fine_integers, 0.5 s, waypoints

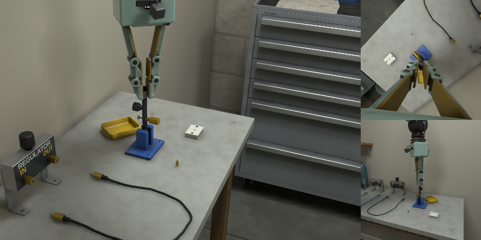R 780 -370 171, 0 0 -100, 76 64 0, 12. Camera 373 479 606, 30 -82 -48, -93 -36 3
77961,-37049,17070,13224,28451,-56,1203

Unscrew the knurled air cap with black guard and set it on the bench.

77866,-37013,17114,992,31369,10,9
